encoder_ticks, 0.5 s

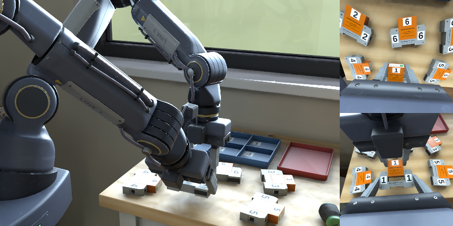R joints -51 61 -15 85 56 34 86, 417 262 49, -1 64 -77, 100 2 0, 89. L joints 49 27 42 107 138 -56 105, 416 321 47, 0 -7 -100, 100 0 0, 45. Torso joints 495. Camera 709 -427 458, -42 85 -33, 90 44 -1
1473,2744,1877,3012,2688,2432,3028,89,2605,2359,2530,3270,3620,1408,3243,45,495

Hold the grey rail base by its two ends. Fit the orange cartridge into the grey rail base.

1480,2746,1895,3011,2702,2413,3008,79,2587,2365,2534,3277,3631,1411,3265,35,495
